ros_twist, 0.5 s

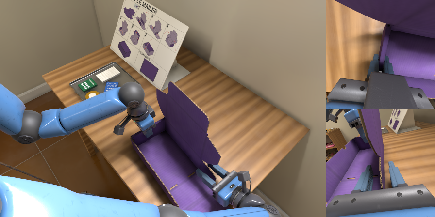R 527 -215 50, 2 97 -23, 100 -2 0, 40. L 471 24 53, 17 -2 -99, -10 -100 0, 13. Base. Camera 203 -388 774, 41 49 -77, 76 -64 0

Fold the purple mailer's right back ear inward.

right_twist: {linear: {x: -0.097, y: -0.034, z: -0.007}, angular: {x: -0.29, y: 0.02, z: -0.22}}
right_gripper: {position: 0.040}
left_twist: {linear: {x: 0.000, y: 0.000, z: 0.000}, angular: {x: 0.00, y: 0.00, z: 0.00}}
left_gripper: {position: 0.000}
cmd_vel: {linear: {x: 0.000, y: 0.000}, angular: {z: 0.000}}
